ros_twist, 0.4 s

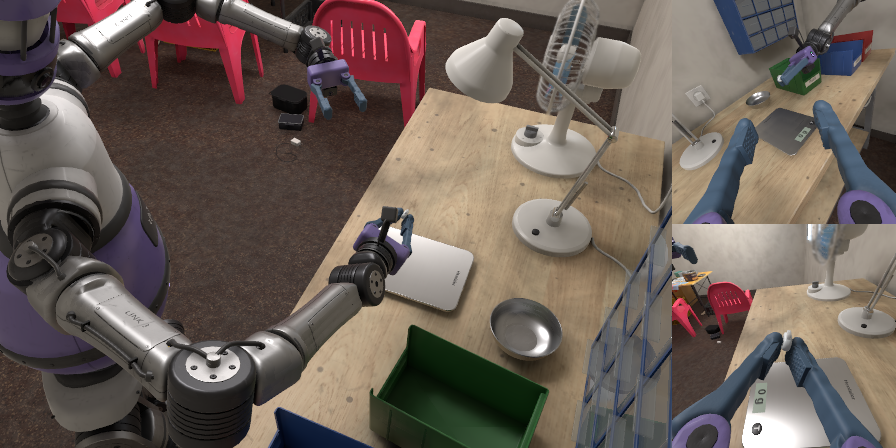R 608 -233 1082, 70 68 -20, 60 -72 -34, 5. L 607 52 1150, -2 -99 -15, -100 2 -2, 60. Camera 241 -880 1823, 24 66 -71, 94 -35 -1

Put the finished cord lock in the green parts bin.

right_twist: {linear: {x: -0.028, y: -0.110, z: 0.001}, angular: {x: -0.11, y: 0.31, z: -0.53}}
right_gripper: {position: 0.000}
left_twist: {linear: {x: 0.000, y: 0.000, z: 0.000}, angular: {x: 0.00, y: 0.00, z: 0.00}}
left_gripper: {position: 0.060}
